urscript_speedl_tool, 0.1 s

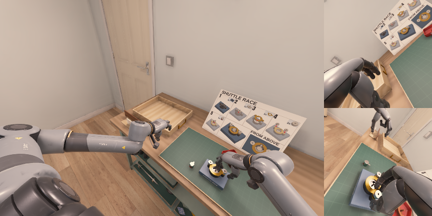R 289 563 295, 1 100 -1, -52 2 86, 29, tips 17 24 124, 26 70 124, 6 70 125, -13 40 66. L 8 514 484, 13 94 32, -64 33 -70, 69, tips 16 -4 124, 27 -89 125, 6 -89 125, -13 -40 67. Camera 1440, 0 57 82, 100 0 0

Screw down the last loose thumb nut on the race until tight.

speedl(in_tool([-0.001, -0.004, 0.000, 0.00, -0.01, -1.25]), a=5) # right
rq_move(177) # right
set_thumb([0.000, 0.000, 0.000]) # right
set_index([0.000, 0.000, 0.000]) # right
set_middle([0.000, 0.000, 0.000]) # right
set_ring([0.000, 0.000, 0.000]) # right
speedl(in_tool([0.000, 0.000, 0.000, 0.00, 0.00, 0.00]), a=5) # left
rq_move(71) # left
set_thumb([0.000, 0.000, 0.000]) # left
set_index([0.000, 0.000, 0.000]) # left
set_middle([0.000, 0.000, 0.000]) # left
set_ring([0.000, 0.000, 0.000]) # left
